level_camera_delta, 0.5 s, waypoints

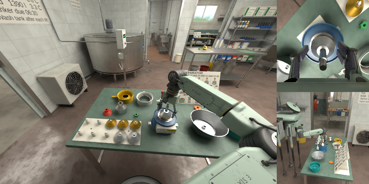R 180 457 414, -8 99 -9, -72 0 69, 86. Base. Camera 586, 0 58 81, 100 0 0

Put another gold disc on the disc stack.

R430440500500500500500 B500500500
